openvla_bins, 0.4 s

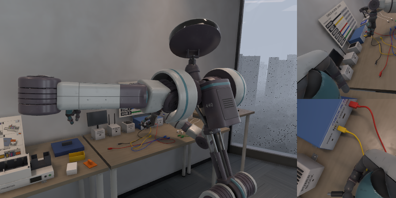R -55 235 1657, -86 50 -13, 31 71 63, 0, tips 24 48 134, 28 67 136, 9 56 78. L -452 127 1154, 0 93 36, -31 34 -89, 9, tips 21 -37 153, 23 -79 155, 9 -54 93. Base. Camera 1425, 0 -98 -18

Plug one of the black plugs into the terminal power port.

153 134 160 151 205 130 0 128 128 128 128 128 128 128 128 128 128 128 128 128 128 128 20 128 128 128 128 128 128 128 128 128 128 128 128
